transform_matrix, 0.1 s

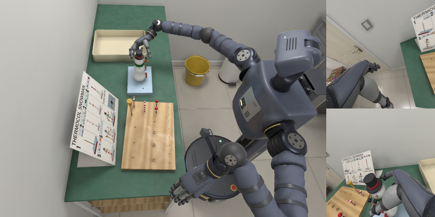R 581 -465 213, 4 85 -52, 100 -5 0, 92, tips 15 -8 124, 23 97 127, 6 101 125, -10 41 64, -22 40 58. L 462 316 349, 0 0 -100, -92 -38 0, 96, tips 15 12 123, 21 -106 124, 4 -106 125, -13 -107 122, -28 -104 102. Base. Camera 619 469 1090, -12 -53 -84, -99 11 7
right matrix: 0.030 0.999 0.041 0.581 0.519 -0.051 0.853 -0.465 0.854 -0.005 -0.520 0.213; gripper: 0.092; thumb: 0.015 -0.008 0.124; index: 0.023 0.097 0.127; middle: 0.006 0.101 0.125; ring: -0.010 0.041 0.064; little: -0.022 0.040 0.058
left matrix: 0.381 -0.925 -0.002 0.462 -0.925 -0.381 -0.004 0.316 0.003 0.003 -1.000 0.349; gripper: 0.096; thumb: 0.015 0.012 0.123; index: 0.021 -0.106 0.124; middle: 0.004 -0.106 0.125; ring: -0.013 -0.107 0.122; little: -0.028 -0.104 0.102
base: 0.000 0.000 0.000

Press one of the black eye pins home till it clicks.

right matrix: 0.031 0.999 0.041 0.582 0.518 -0.051 0.854 -0.465 0.855 -0.005 -0.519 0.212; gripper: 0.093; index: 0.023 0.102 0.125; ring: -0.010 0.041 0.066; little: -0.021 0.039 0.060
left matrix: 0.380 -0.925 -0.001 0.462 -0.925 -0.380 -0.004 0.316 0.003 0.003 -1.000 0.349
